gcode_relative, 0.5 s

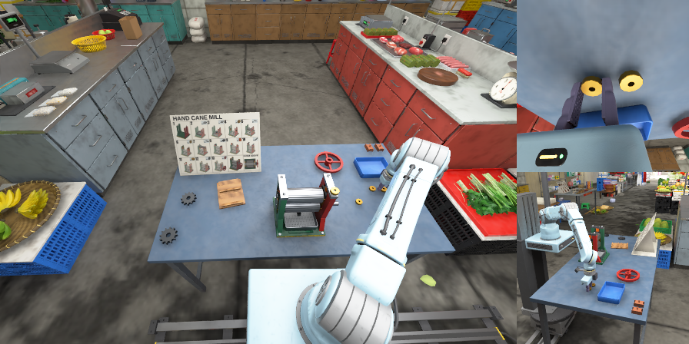R 567 -407 18, 0 0 -100, 2 100 0, 28. Base. Head 0 49. Camera 18 184 779, 65 0 -76, 0 -100 0

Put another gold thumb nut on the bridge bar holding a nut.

G91 G1 X0.1 Y0.1 Z32.9 A0.0 B0.0 C0.0 S19.1
